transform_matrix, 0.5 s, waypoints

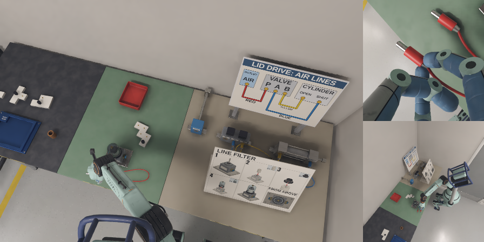R 285 549 71, -8 42 -90, 19 -88 -43, 17, tips 0 29 101, 9 4 143, -10 4 143. Base. Camera 134 66 1408, 37 11 -92, 28 -96 0
matrix: 0.978 0.192 -0.078 0.285 0.207 -0.882 0.423 0.549 0.012 -0.430 -0.903 0.071; gripper: 0.017; thumb: 0.000 0.029 0.101; index: 0.009 0.004 0.143; middle: -0.010 0.004 0.143
base: 0.000 0.000 0.000

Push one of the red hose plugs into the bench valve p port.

matrix: 0.983 0.131 0.126 0.295 0.021 -0.769 0.639 0.479 0.180 -0.625 -0.759 0.181; gripper: 0.015; thumb: 0.000 0.029 0.102; index: -0.009 0.000 0.132; middle: 0.007 0.001 0.134
base: 0.001 0.000 0.000
